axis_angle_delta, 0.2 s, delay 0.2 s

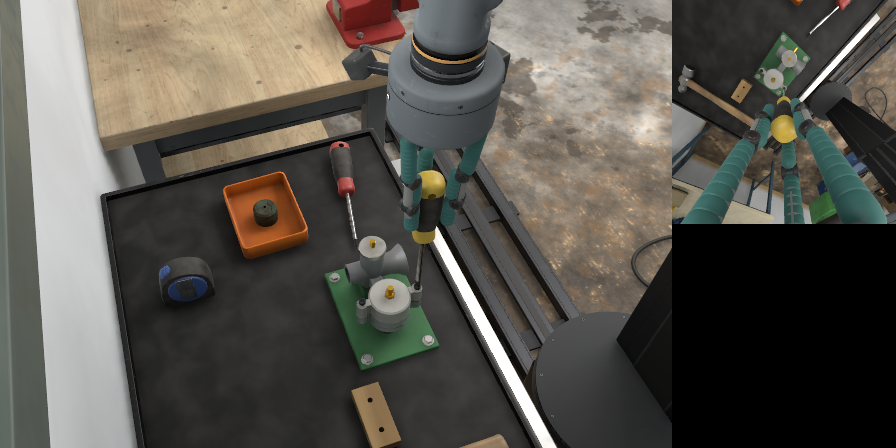R 616 32 1203, 0 0 -100, -15 -99 0, 31. Base. Camera 850 456 1775, -18 -60 -78, -95 32 -2

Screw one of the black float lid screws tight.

position: 0.0 0.0 0.6; rotation: 0.07 0.23 0.97 2.1; gripper: 0.0
